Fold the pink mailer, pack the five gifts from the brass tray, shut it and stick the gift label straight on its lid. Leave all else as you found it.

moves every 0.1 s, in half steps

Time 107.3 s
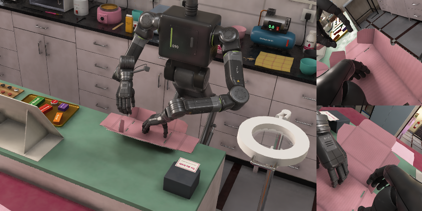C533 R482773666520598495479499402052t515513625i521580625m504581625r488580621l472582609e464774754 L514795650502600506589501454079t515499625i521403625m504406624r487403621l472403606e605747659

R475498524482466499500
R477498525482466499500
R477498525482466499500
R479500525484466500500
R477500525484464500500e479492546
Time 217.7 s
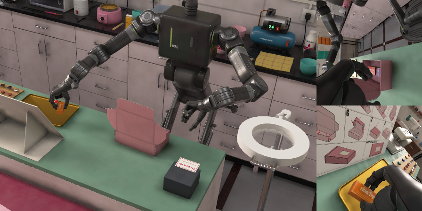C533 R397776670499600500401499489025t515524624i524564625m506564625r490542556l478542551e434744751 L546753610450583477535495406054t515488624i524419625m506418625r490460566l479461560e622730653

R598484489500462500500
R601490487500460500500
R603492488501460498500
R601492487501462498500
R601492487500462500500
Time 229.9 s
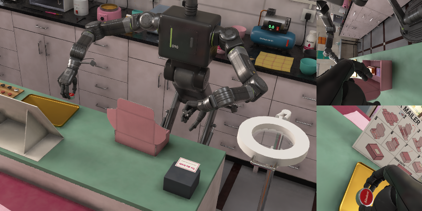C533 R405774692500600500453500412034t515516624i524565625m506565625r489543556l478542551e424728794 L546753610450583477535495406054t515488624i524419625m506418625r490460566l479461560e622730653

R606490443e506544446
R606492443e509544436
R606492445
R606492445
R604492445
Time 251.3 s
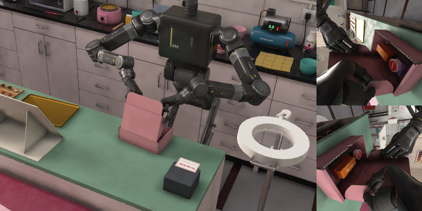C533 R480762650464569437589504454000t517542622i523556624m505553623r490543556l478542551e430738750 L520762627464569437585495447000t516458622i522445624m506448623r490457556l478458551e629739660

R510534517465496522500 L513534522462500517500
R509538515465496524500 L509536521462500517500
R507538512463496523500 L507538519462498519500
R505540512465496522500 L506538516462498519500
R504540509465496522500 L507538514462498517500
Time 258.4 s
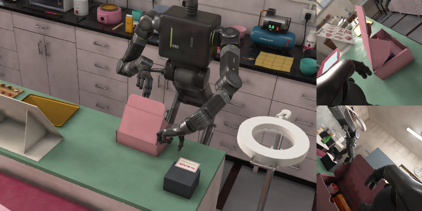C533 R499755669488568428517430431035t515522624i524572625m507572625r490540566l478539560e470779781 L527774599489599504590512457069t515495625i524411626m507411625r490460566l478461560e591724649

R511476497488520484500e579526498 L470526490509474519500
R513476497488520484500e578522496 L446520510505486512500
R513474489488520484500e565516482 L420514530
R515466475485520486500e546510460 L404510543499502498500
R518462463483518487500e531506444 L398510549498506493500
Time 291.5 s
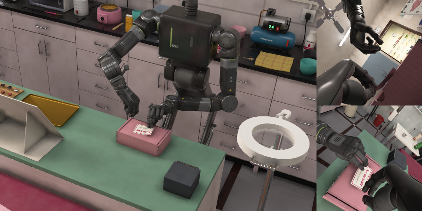C533 R481762640491599505589510456003t515538624i524555625m506556625r490540566l478539559e451734718 L507778638481544412546583531000t516458624i524448626m506447625r490457556l478458551e605782706

R502498501 L494502507485500463500t503486494i498506498m500504498
L497502505489500472500
L499500504
L501498502499500498500
L501498502
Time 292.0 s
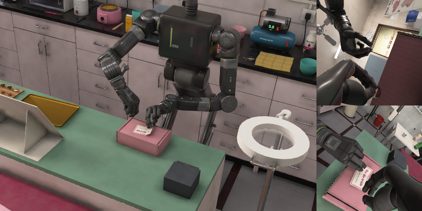C533 R481762640491599505589510456003t515538624i524555625m506556625r490540566l478539559e451734718 L506778638489540409561575525000t516457623i523447626m507446625r490457556l478458551e604781705

hold
hold
hold
R502496501
L504498501
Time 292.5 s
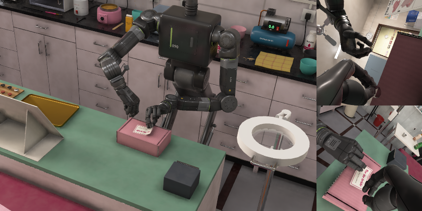C533 R481762640491599505589510456003t515538624i524555625m506556625r490540566l478539559e451734718 L506778639489539409561575525000t516457623i523447626m507446625r490457556l478458551e605781705

hold
hold
hold
L501496502500506500500
L502496501500510500500
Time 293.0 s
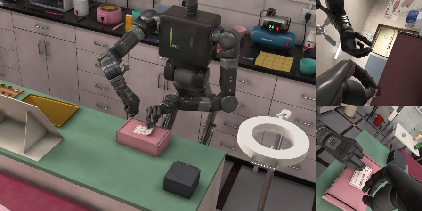C533 R481762640491599505589510456003t515538624i524555625m506556625r490540566l478539559e451734718 L506778639488540409562575524000t516457623i523447626m507446625r490457556l478458551e605781705

L504496499500512500500
L504496499500512500500
L504498499500512500500
L504500499500512500500
hold
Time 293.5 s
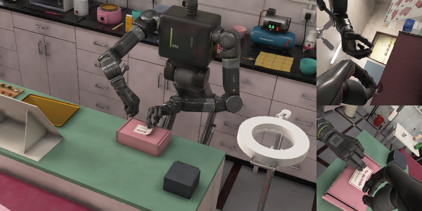C533 R482762640491599505589510456003t515538624i524555625m506556625r490540566l478539559e451734718 L507778638478540411564575518000t516457623i523447626m507446625r490457556l478458551e611780701

hold
hold
hold
hold
R531526483
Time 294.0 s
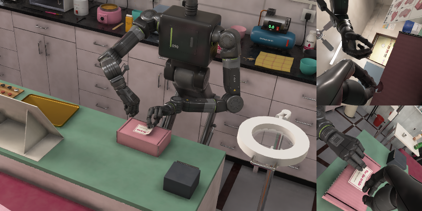C533 R482762640491599505589510456003t515538624i524555625m506556625r490540566l478539559e451734718 L507778638477540411564575517000t516457623i523447626m507446625r490457556l478458551e611780701

R558552468
R563562467
R544552476
R526546488
R516538496498502499500
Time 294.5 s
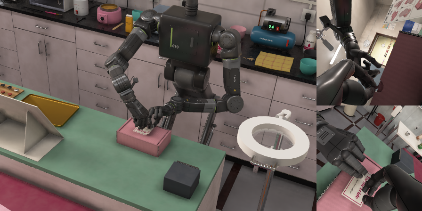C533 R493775633491599505589511456003t515538624i524555625m506556625r490540566l478539559e461738713 L507778638477540411564575517000t516457623i523447626m507446625r490457556l478458551e611780701

R506528500
R502522501
R499512502
R499508502 Lt501487495
Ri500503501
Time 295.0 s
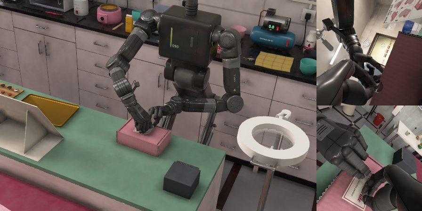C533 R494779633491600504589510455002t515538624i524553625m506555625r490540566l478539559e462740713 L507778638477540411564575517000t516457623i523447626m507446625r490457556l478458551e611780701

Rm500502501
Ri500504501
Ri500505501
Ri501505502
Ri501505502m501503502 Lt501493498i500503499m499502499
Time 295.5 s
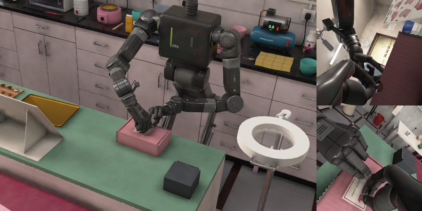C533 R494779633491600504589510455002t515538624i523554624m506555624r490540566l478539559e462740713 L507778638477540411564575517000t516458623i523447626m507446625r490457556l478458551e611780701

Ri501506502 L500496500t499500500i500501500m500501500
Ri501506502 Lt500501500i500499500m500499500
Ri501506502m500503502 L502496501t500502500i499498500m500498500
L502494501t500499500i499500500m500499500
Ri502506502 Lt499500499i500499500m500499500
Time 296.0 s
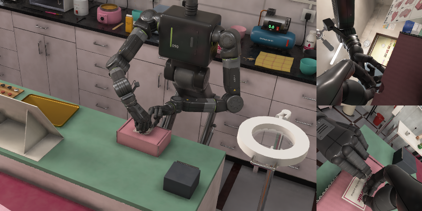C533 R494779633491600504589510455002t515538624i523554625m506555625r490540566l478539559e462740713 L507778638477540411564575517001t518461624i523445626m507445625r490457556l478458551e611780701

Ri502507502m500504502 L502496501t498504499i500495500m500495500
L504496501t497507499i501492500r500501502l500502504
L506494502i500494499m500497500
L506494502t496506500i500496499m500497500r500502506l500501503
Ri501507502 L508494502t495507500i500497499m500496500r500501503l501500502
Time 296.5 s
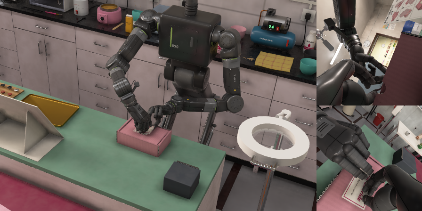C533 R494779633491600504589509455003t515538624i524556625m506556625r490540566l478539559e462740713 L507777638477540411564575517014t518468624i523439625m507440625r490458559l478460555e612779701

L507494504t494506500
Ri501506502 Lr500502503l500500502
Lt494503500r500502504l500500502
Lt494501500
Ri501505501 L504498501r500500502l500500502
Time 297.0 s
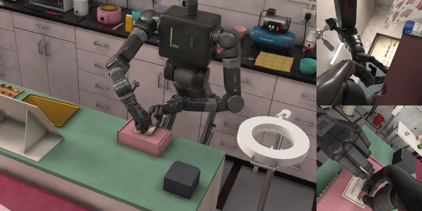C533 R494779633491600504589509455004t515538624i524557626m506557626r490540566l478539559e462740713 L508776638477540411564575517022t516474624i523436625m507436625r490461564l478460557e612779701

Ri501504501
Rm500502500 L504498501t495499499r500499501
L507498504r500499501l501500501
Rm500501500 L511498505t499498500
Ri501504501 L511500505t503497500l501501501
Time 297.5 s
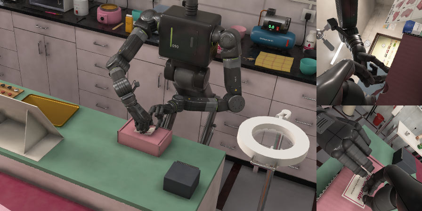C533 R494779633491600504589509455004t515538624i524557626m506558625r490540566l478539559e462740713 L509776639477540411564575517021t511473624i523436625m507436625r490460566l479460559e614779701

Ri501504501 L511500505t504498500
L511498505t503498500
Rm500500501 L511498505e513498497
L512498503e511496497
Ri501503501m501499500 L512498503e513498499
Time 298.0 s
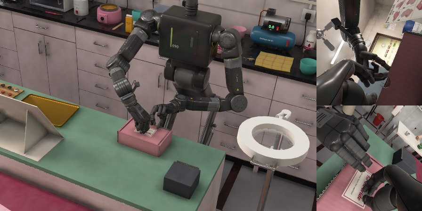C533 R494779633491600504589509455004t515538624i524556625m506557625r490540566l478539559e462740713 L512776640477540411564575517018t515470624i523436625m507436625r490460566l479461560e617779701

L510498503e508498502
Le504500501
Rm500500501
Ri500503502
hold
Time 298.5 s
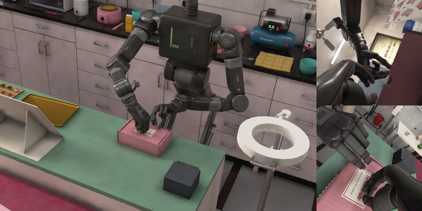C533 R494779633491600504589509455003t515538624i524556625m507556626r490540566l478539559e462740713 L513776640477540411564575517018t515470624i523436625m507436625r490460566l479461560e618779702

Rm499501500
hold
Ri501504501 L498500499
hold
Ri501504500
hold
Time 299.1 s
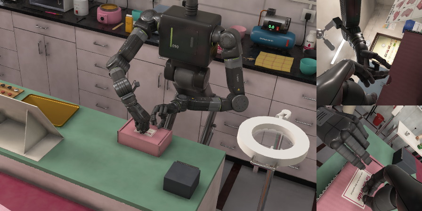C533 R494779633491600504589509455003t515538624i524556626m506556625r490540566l478539559e462740713 L513776640477540411564575517018t515470624i523436625m507436625r490460566l479461560e618779701

hold
Ri501504501
L501498502499498502500t500503500i500497500m500497500
Rm501500500 L519494507506498510500
L538490512511500520500t500504500i500496500m500496500
L550488515514500524500t500504500i500496500m500496500
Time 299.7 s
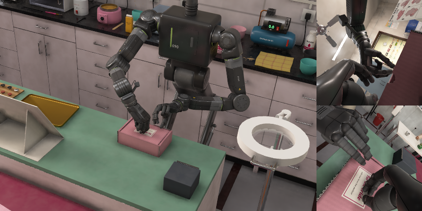C533 R494779633491600504589509455004t515538624i524556625m507556625r490540566l478539559e462740713 L517775641475541412559578520024t515473624i523433625m507433625r490460566l479461560e621778703

Ri501503501 L548490515516498525500
L533498509523494521500t500504500i500496500m500496500
L516508500529492516500
Rm499500500 L505512495532490513500t500504500i500496500m500496500e490504508
L505514495532490513500t500503500e489504503
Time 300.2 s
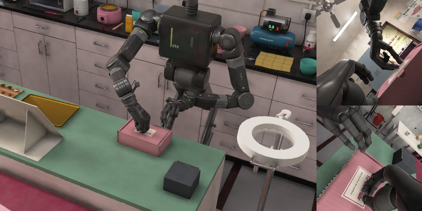C533 R494779633491600504589509455003t515538624i524556625m507556625r490540566l478539559e462740713 L524776643471555421543581540035t515478624i523428625m507428625r490460566l479461560e626778708

L505512495532490513500t500504500i500496500m500496500
L507514496532492511500
Ri500503502 L505514497528492510500t500504500i500497500m500497500
L505516497525494509500
L502520499515496506500
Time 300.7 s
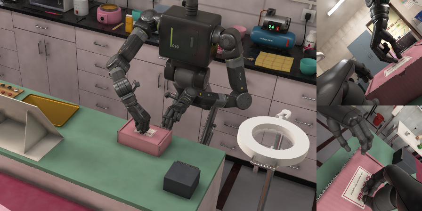C533 R494779633491600504589509455003t515538624i523556626m506556625r490540566l478539559e462740713 L526781642470570435532571563045t514483624i523423625m507423625r490460566l479461560e623779709

L502524499
L500526500
R498510501 L498524499
R511508497 L498514499
R527508491501498502500
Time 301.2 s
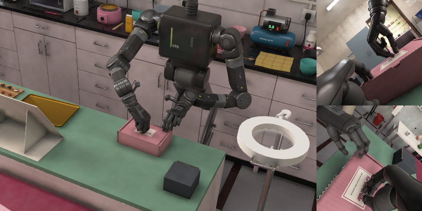C533 R495779633491600504589510455002t515538624i523553625m506556625r490540566l478539559e462740713 L526786642470571437531570564046t514483624i523423625m507422625r490460566l479461560e623780711

R539506486i502506501 L500506500
R543504487i502508502 Li500500501
R541504492500498500500i502509502m501501501
R537504502i502508502m501502501 Lm499502501
R531504516i502508502 Lm499503501
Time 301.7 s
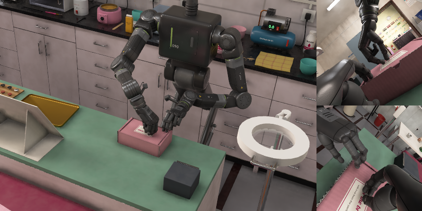C533 R505779630490599504590510457002t515538624i523555625m506555625r490540566l478539559e468739710 L526786642470571436531570564047t514484624i523422626m507421625r490460566l479461560e624780712

R521504530m500502501 Li501501500
R500504533
R478504527 Lm500503500
R461506523m500499500 Lm500504500
R455506521i501500500 Li500502499
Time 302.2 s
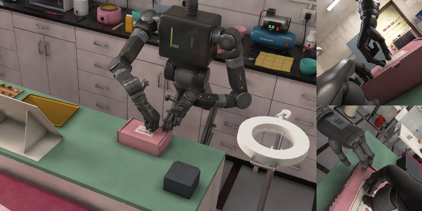C533 R504779636491600503590510457007t515538624i525562627m507557626r490540566l478539559e464743714 L526786642469571436531571564047t514484624i524422626m506421626r490460566l479461560e624780712

R453508523i500498499 Lm499504499
R455508521i499496499
R456506519i498496499 Li499501500m499504499
R457506513i498495499 Lm500505499
R464506495
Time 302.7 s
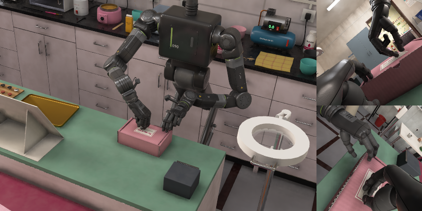C533 R494779641491600503590510457004t515538624i524558626m507556626r490540566l478539559e457744719 L526786642469571436531571564047t514484624i524423625m506421625r490460566l479461560e624780712

R475504477i499497500
R496504470i500498500m500501500
R513504474
R528504479i501502501 Lm500506499
R536502483m500503501
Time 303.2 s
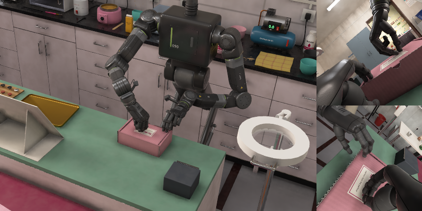C533 R494779635491599504590510457000t515538624i523551624m506554624r490540566l478539559e461741715 L526786642470571436531571564046t514484624i523423625m506422625r490460566l479461560e624780712

R527502491i501505502m500504502
Ri501506502e502494494
Ri501507502
Rm500504502
Ri501507502
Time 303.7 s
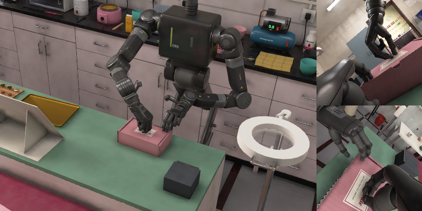C533 R497779634490599504590510457002t515538624i523553625m506555625r490540566l478539559e462740713 L526786642470571436531571564046t514484624i523423625m506422625r490460566l479461560e623780712

R499480502500504500500t500494500i501513501m500510502 L504488501505502497500t501506500i500493500m500499500
R497436505501512498500t500489500i502521501m500517501 L512458501508508494500t501511500i500487500m500493500
R480408522497522497500t500484500i500519499m500518500 L524434496510514492500m500490500e539470440
R456414548495532495500t500482500i500514499m500515499 L536432489513518491500i500495500m500491500
R437440574495538495500t500485500i499509499m500510499 L544440483516522488500
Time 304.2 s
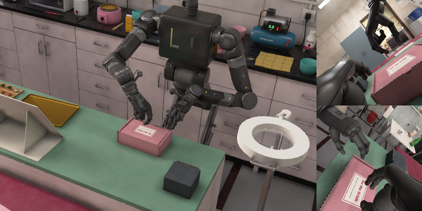C533 R493765638493600503583508445038t515522624i524576625m506575626r490540566l478539559e455739718 L530777641468576444539564566067t515494624i523411625m506414625r490460566l479461560e630775702

R428458584497540495500i500504500 L547446477516522488500
R425468588497540495500 L548450474516522488500
R423472587498540493500 L551454470518522488500
R423472589498540493500 L554452469518522488500
R425472588497536495500 L554454469517522490500
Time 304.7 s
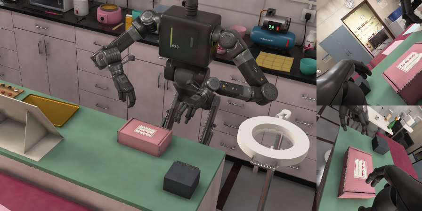C533 R475757659499600501559502419052t515513624i524580625m506581625r490540566l478539559e437744742 L543765635468587462558550564068t515495624i523412625m506412625r490460566l479461560e649753684

R424472590497526497500 L556450467512518493500
R424472590499514498500 L559448466
R440478569 L546460475502502499500
R467488537502500501500 L524478488
hold
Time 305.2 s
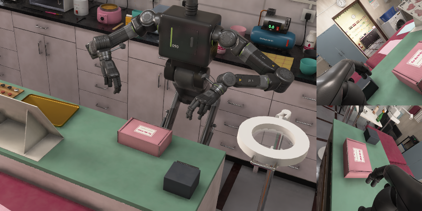C533 R460751677500600499548499412052t515513624i524580625m506581625r490540566l478539559e428741762 L555755628469590469565544562068t515495624i523412625m506412625r490460566l479461560e661732681

L501500498
hold
R500498500
hold
R498498501
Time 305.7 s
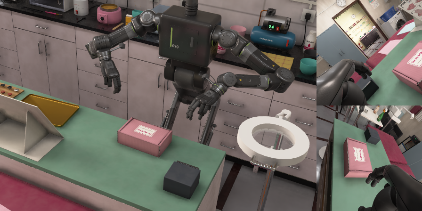C533 R459751677500600500548500413052t515513624i524580625m506581625r490540566l478539559e428741762 L555755628469590469565544562068t515495624i523412625m506412625r490460566l479461560e661732681

R498500501 L501500502
hold
hold
L499498502
hold
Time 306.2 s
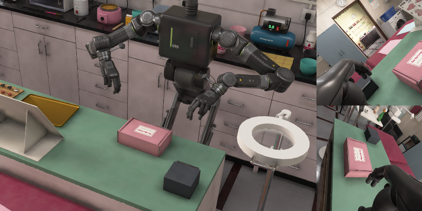C533 R459751677500600500548500413052t515513624i524580625m506581625r490540566l478539559e428741762 L555755628469590469565544562068t515495624i523412625m506412625r490460566l479461560e661732681

hold
hold
hold
hold
hold
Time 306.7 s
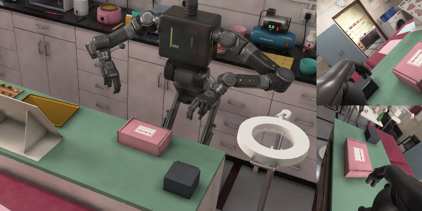C533 R459751677500600500548500413052t515513624i524580625m506581625r490540566l478539559e428741762 L555755628469590469565544562068t515495624i523412625m506412625r490460566l479461560e661732681

done
